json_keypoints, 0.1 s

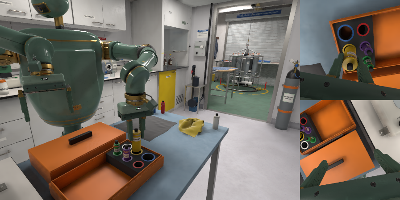R 428 -128 199, 33 0 -94, 0 -100 0, 110. L 566 102 107, 0 -1 -100, -16 -99 1, 31. Base. Camera 1013 -168 391, -77 57 -29, 59 80 0
{"right": {"points": [388.1, -127.9, 311.7, 428.1, -63.3, 198.3, 428.5, -193.3, 198.9]}, "left": {"points": [566.5, 102.8, 226.9, 562.3, 76.8, 107.1, 570.7, 127.5, 106.8]}, "base": [0.0, 0.0, 0.000]}

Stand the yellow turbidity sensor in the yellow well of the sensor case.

{"right": {"points": [387.9, -127.4, 311.8, 427.8, -62.9, 198.4, 428.3, -192.9, 199.1]}, "left": {"points": [564.8, 105.5, 218.6, 561.0, 81.9, 98.8, 568.5, 127.6, 98.5]}, "base": [0.0, -0.1, 0.000]}
